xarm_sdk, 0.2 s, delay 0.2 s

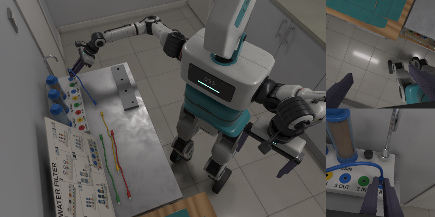R 319 -743 929, 62 -36 -70, -50 -87 0, 11. L 325 296 1228, 0 0 -100, 0 -100 0, 128. Base. Camera 770 267 1962, -46 -36 -81, -63 78 0
right.set_servo_cartesian([319.1, -742.6, 929.0, 179.9, -45.6, -30.0])
right.set_gripper_position(75)
left.set_servo_cartesian([325.4, 296.4, 1228.4, 180.0, 0.0, 0.0])
left.set_gripper_position(850)
base.move(0.0, 0.0, 0.0)

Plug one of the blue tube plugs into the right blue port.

right.set_servo_cartesian([321.7, -752.0, 927.9, 179.9, -45.6, -30.8])
right.set_gripper_position(2)
left.set_servo_cartesian([325.3, 296.6, 1228.3, 180.0, 0.0, 0.0])
